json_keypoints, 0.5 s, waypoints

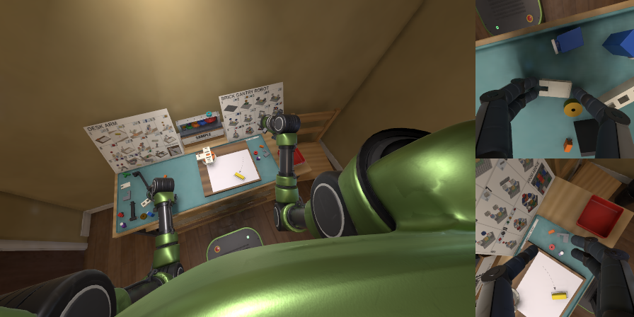R 543 -351 243, 30 -28 -91, -82 -57 -10, 51, tips 0 -35 146, 12 33 146, -12 33 146. L 443 266 21, 0 -1 -100, 31 95 -1, 54, tips 0 37 145, 12 -34 146, -12 -34 146. Base. Camera 96 -22 891, 47 -16 -87, -33 -94 0
{"right": {"points": [507.2, -317.8, 352.7, 572.0, -330.9, 246.5, 514.1, -370.8, 239.6], "thumb": [0.0, -34.9, 145.6], "index": [11.5, 33.0, 146.1], "middle": [-11.5, 32.8, 146.4]}, "left": {"points": [442.8, 266.9, 141.5, 453.9, 301.1, 21.2, 431.3, 231.0, 21.7], "thumb": [0.0, 36.6, 145.1], "index": [11.5, -34.2, 146.4], "middle": [-11.5, -34.1, 146.4]}, "base": [0.0, 0.0, 0.000]}

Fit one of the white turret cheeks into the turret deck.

{"right": {"points": [455.0, -255.0, 323.8, 524.1, -223.3, 225.6, 498.1, -279.8, 210.0], "thumb": [0.0, -30.8, 144.6], "index": [11.5, 31.0, 146.1], "middle": [-11.5, 29.8, 146.4]}, "left": {"points": [426.3, 275.7, 165.6, 448.8, 302.8, 45.0, 436.8, 229.3, 49.3], "thumb": [0.0, 36.1, 145.2], "index": [11.5, -34.3, 146.4], "middle": [-11.5, -34.7, 146.4]}, "base": [0.1, -0.1, 0.000]}
